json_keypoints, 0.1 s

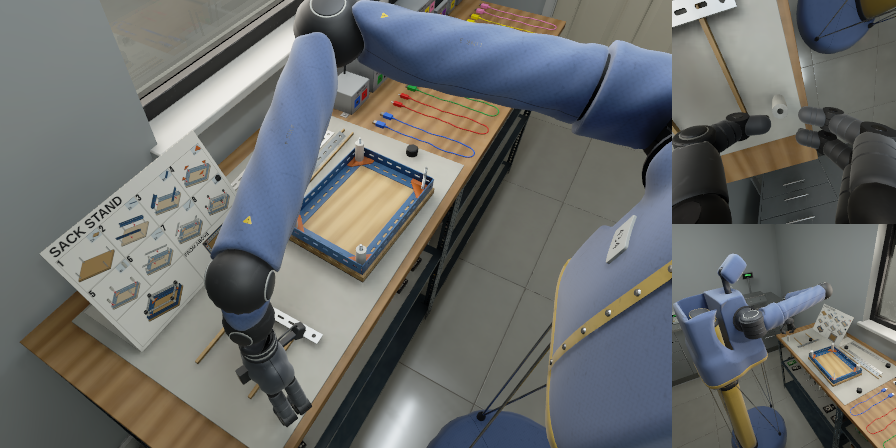R 600 185 100, -8 5 -100, -86 50 9, 30, tips 0 -27 159, 15 26 160, -15 26 160. Base. Camera 369 443 987, 24 -59 -77, -94 -35 -2
{"arm": {"points": [609.1, 179.5, 219.1, 621.5, 172.3, 97.3, 578.2, 197.7, 101.8], "thumb": [0.0, -27.1, 158.9], "index": [15.2, 25.8, 160.1], "middle": [-15.2, 25.8, 160.1]}, "base": [0.0, 0.0, 0.000]}

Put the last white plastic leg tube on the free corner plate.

{"arm": {"points": [609.5, 177.9, 206.8, 622.2, 170.8, 85.0, 578.6, 196.3, 89.5], "thumb": [0.0, -27.0, 158.9], "index": [15.2, 25.9, 160.0], "middle": [-15.2, 25.9, 160.0]}}
